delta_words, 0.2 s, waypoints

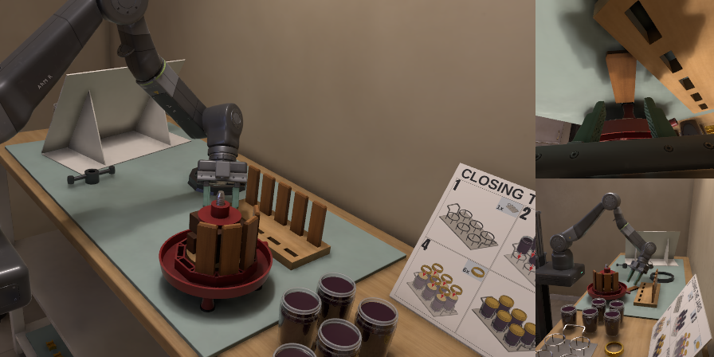R -52 538 989, 6 79 -61, 100 0 10, 50. Base. Camera 600, 4 40 91, 99 -10 0

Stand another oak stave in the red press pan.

R down 12 cw 1 B500500500
